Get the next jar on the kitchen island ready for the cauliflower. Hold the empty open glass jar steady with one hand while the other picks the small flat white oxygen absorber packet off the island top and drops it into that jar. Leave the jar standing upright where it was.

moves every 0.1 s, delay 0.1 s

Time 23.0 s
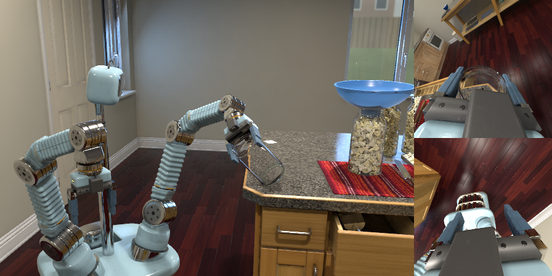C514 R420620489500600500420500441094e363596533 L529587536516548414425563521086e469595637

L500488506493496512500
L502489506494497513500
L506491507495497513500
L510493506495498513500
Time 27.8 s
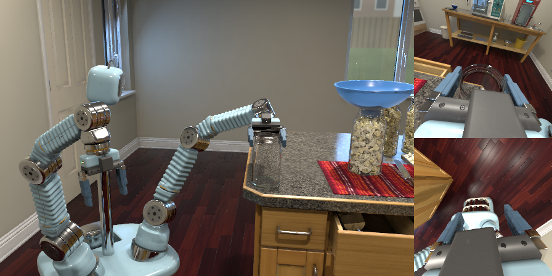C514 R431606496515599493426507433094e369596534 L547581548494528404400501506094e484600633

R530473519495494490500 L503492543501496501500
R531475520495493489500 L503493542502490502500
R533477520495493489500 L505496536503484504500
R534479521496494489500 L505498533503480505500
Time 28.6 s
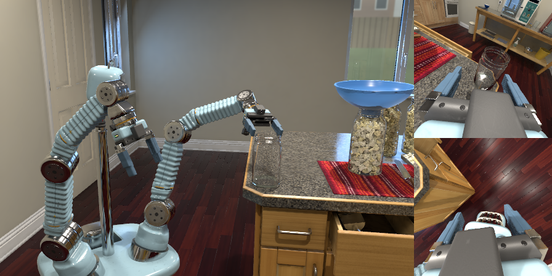C514 R458589512543589486441515420094e382596538 L551580578528535411406491467094e463594640

R537487522495493489500 L506503542504480505500
R537488522495494489500 L506504544504480505500
R537489522495494489500 L505505547504480504500
R538489523495494489500 L506506550504480504500
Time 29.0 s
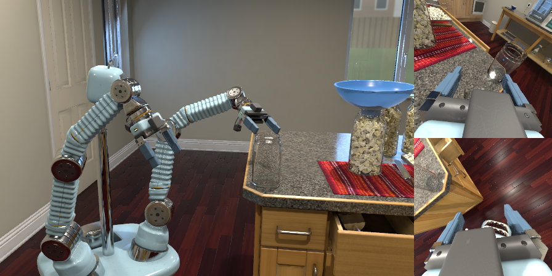C514 R473585521555582485451517415094e388597542 L554582595549542423419488442094e454593641

R537490522495493489500 L506506552504480505500e484498493
R537491522495493489500 L506506554504479505500e488498491
R538493522495493488500 L506507555504479505500e491498492
R538494523495493488500 L506509556503480505500e494499494
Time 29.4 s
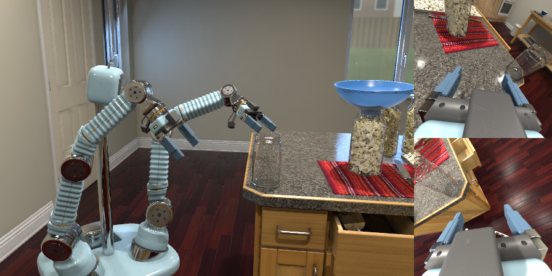C514 R486583528566573485460518410094e392597544 L557585613563548439436486424094e449592639

R538494523494493488500 L506509557503480505500e498499494
R537495522494493488500 L506509558504480505500
R536495521494493487500 L506509558504480505500
R535496520495493487500 L506510558504480505500
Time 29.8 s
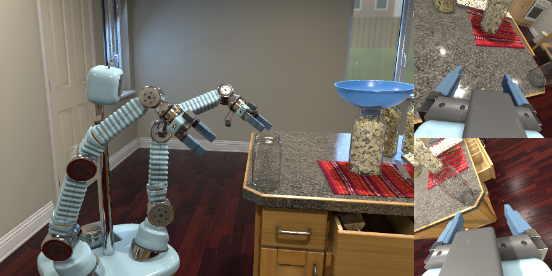C514 R503581538579559487473516405094e396598546 L560590638574556462463486408094e449592636

R533496520495492487500 L506511556504480505500
R531497518494492488500 L506511556504479505500
R529498516494492488500 L506511554504479505500
R526498515494493487500 L506511551504479504500
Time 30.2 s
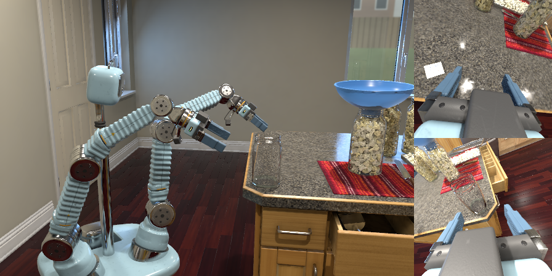C514 R516580545589545492485511402094e398599547 L562595660577562486491489401094e453592636

R523498513495493487500 L506512547503480504500
R519497512495493487500 L506512544503480505500
R517497509495493488500 L506511539504480505500
R513497507495493489500 L506512532504480505500
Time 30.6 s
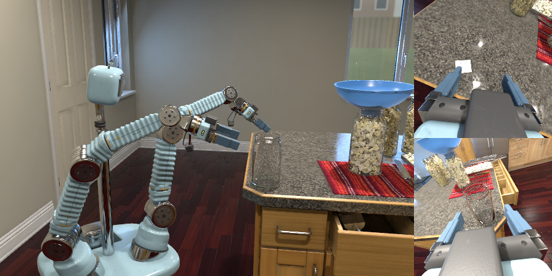C514 R524580550595531497494507400094e398599546 L565600676574567506514493401094e457592635

R509497505495494490500 L505510524504481504500
R505497503496495492500 L504509516503484503500
R503497502497496493500 L502506510502488503500
L500503505501493502500
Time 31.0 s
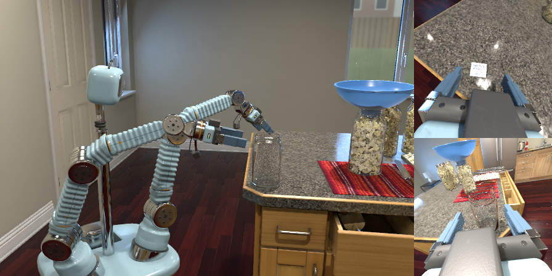C514 R528580552598519503503501400094e397599543 L567604685566570527539499408094e463593635

hold
hold
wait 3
R498497500
hold
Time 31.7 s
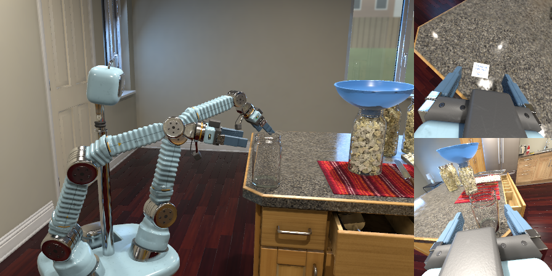C514 R528580552598517504504500400094e397599542 L567605685564571529541500409094e463593635

hold
R498498501
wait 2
R507500499500500496500 L504502503500500500482
R517501499500499492500 L510505507
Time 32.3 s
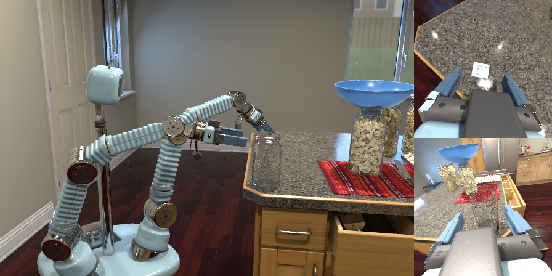C514 R528579552598517504504500400094e397599543 L567605685564571529541500409092e464593635

R527501499500499489500 L515509510
R530498500500500488500 L515511510
R530497501500500490500 L511513508
R529497501500500494500 L508515506
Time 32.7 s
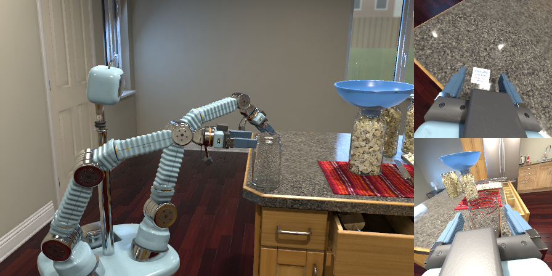C514 R538580552600505505505500400094e403602543 L572608688564571529541500409076e468595637

R525498500 L504513503501501499500
R519498501 L501511502
R513498501 L499508501
R508498501 L499505500
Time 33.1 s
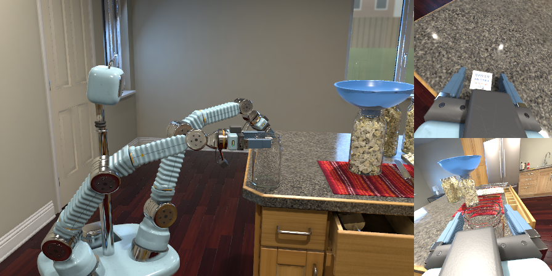C514 R549580552600501505505500400094e417610545 L575615690565570529540500409076e468595638

R504498500
hold
hold
hold
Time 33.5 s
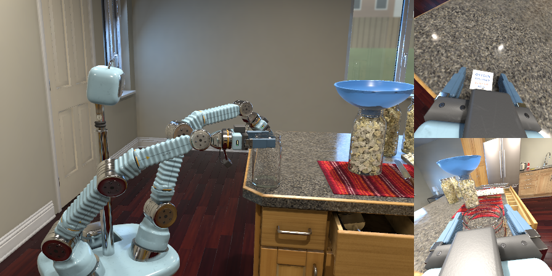C514 R551579552600500505505500400094e419611546 L575616690565570529541500409076e468595638

R498499500500500500484 L498500500500500501470
hold
hold
R499498501 L498500502500500500500
hold
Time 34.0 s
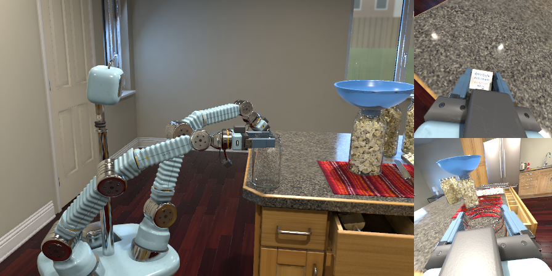C514 R551580552600500505505500400083e418611546 L575616690565571529540500409049e468595638

hold
L499500501500500500496
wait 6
R499498501
hold
hold
R498498501
hold
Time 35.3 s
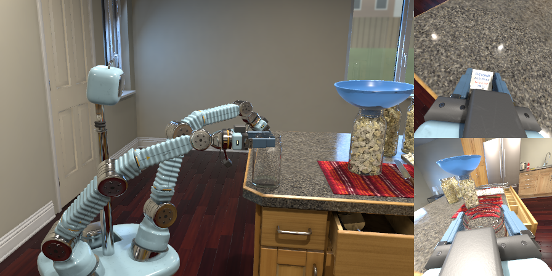C514 R551580552600500505505500400083e419611546 L575616690565570529540500409049e468595637

hold
L499490499500501500500
L499481497499503500500
L497471491498508497500
L496467486497514496500
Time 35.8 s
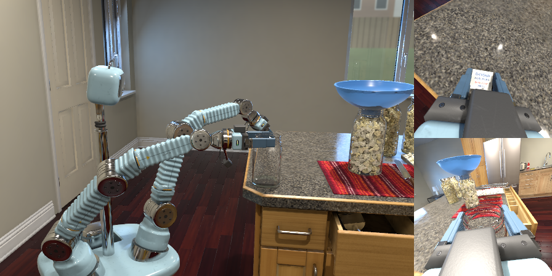C514 R551580552600500505505500400083e419611546 L575612689566571526538499407049e468595638

L494463478496518494500
L494461471496519494500
L492461463496519494500
L491462457496520494500e499499498
